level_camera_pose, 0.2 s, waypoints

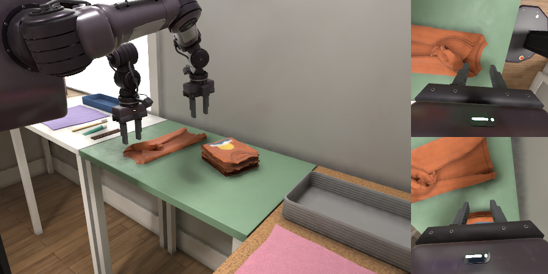R -15 340 1084, 4 100 9, 79 -9 61, 46. L -248 400 961, 0 100 0, -63 0 -77, 46. Base. Camera 482, 1 38 93, 100 -2 0
R496585521504600509579491561046 L438600490500600500437500423046 B500500500

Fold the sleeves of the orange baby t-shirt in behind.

R496585520504600506574493567046
